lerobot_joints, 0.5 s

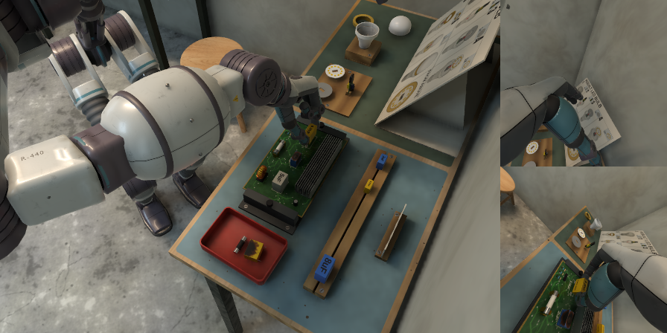R joints 132 20 -100 118 76 -41 -12, 556 222 77, 36 12 -93, -34 94 -1, 17, tips 21 32 153, 23 83 155, 9 55 79. L joints 25 131 31 141 -99 106 10, 560 393 370, 71 28 -65, 37 -93 0, 119, tips 21 13 152, 30 -130 154, 6 -130 154. Torso joints 279. Base. Camera 973 -188 784, -49 29 -82, 59 80 -6
{"right_j1.pos": 131.8, "right_j2.pos": 20.1, "right_j3.pos": -99.8, "right_j4.pos": 118.5, "right_j5.pos": 76.0, "right_j6.pos": -40.7, "right_j7.pos": -12.0, "right_grip.pos": 14, "right_thumb_x.pos": 21.3, "right_thumb_y.pos": 32.4, "right_thumb_z.pos": 153.2, "right_index_x.pos": 22.7, "right_index_y.pos": 83.4, "right_index_z.pos": 154.8, "right_middle_x.pos": 9.0, "right_middle_y.pos": 55.3, "right_middle_z.pos": 78.8, "left_j1.pos": 25.1, "left_j2.pos": 130.5, "left_j3.pos": 30.5, "left_j4.pos": 141.0, "left_j5.pos": -99.1, "left_j6.pos": 105.7, "left_j7.pos": 10.4, "left_grip.pos": 100, "left_thumb_x.pos": 21.4, "left_thumb_y.pos": 13.5, "left_thumb_z.pos": 151.9, "left_index_x.pos": 29.9, "left_index_y.pos": -129.6, "left_index_z.pos": 153.6, "left_middle_x.pos": 5.8, "left_middle_y.pos": -130.1, "left_middle_z.pos": 154.5, "t1.pos": 278.6, "forward.pos": 0.0, "left.pos": 0.0, "turn_left.pos": 0.0}

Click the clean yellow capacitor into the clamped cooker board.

{"right_j1.pos": 131.2, "right_j2.pos": 19.9, "right_j3.pos": -100.3, "right_j4.pos": 118.5, "right_j5.pos": 73.8, "right_j6.pos": -40.9, "right_j7.pos": -10.6, "right_grip.pos": 1, "right_thumb_x.pos": 22.2, "right_thumb_y.pos": 47.2, "right_thumb_z.pos": 149.8, "right_index_x.pos": 24.8, "right_index_y.pos": 69.4, "right_index_z.pos": 151.3, "right_middle_x.pos": 9.0, "right_middle_y.pos": 55.4, "right_middle_z.pos": 78.8, "left_j1.pos": 25.1, "left_j2.pos": 130.5, "left_j3.pos": 30.5, "left_j4.pos": 141.0, "left_j5.pos": -99.1, "left_j6.pos": 105.7, "left_j7.pos": 10.4, "left_grip.pos": 100, "left_thumb_x.pos": 21.3, "left_thumb_y.pos": 13.5, "left_thumb_z.pos": 151.9, "left_index_x.pos": 30.0, "left_index_y.pos": -129.5, "left_index_z.pos": 153.6, "left_middle_x.pos": 5.8, "left_middle_y.pos": -130.1, "left_middle_z.pos": 154.5, "t1.pos": 278.6, "forward.pos": 0.0, "left.pos": 0.0, "turn_left.pos": 0.0}
